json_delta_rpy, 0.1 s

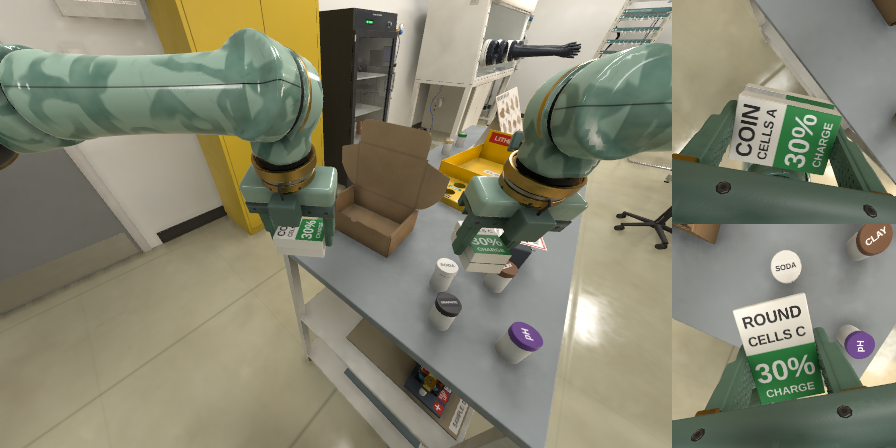R 457 -187 1057, 20 0 -98, 1 -100 1, 50. L 446 91 1065, 21 0 -98, 0 -100 0, 75. Base. Head 6 39. Camera 185 10 1305, 77 8 -63, 11 -99 0

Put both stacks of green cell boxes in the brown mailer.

{"right": {"grip": 0.43}, "left": {"grip": 0.65}, "base": {"forward": 2.3, "left": 5.3, "turn_left": -0.5}}
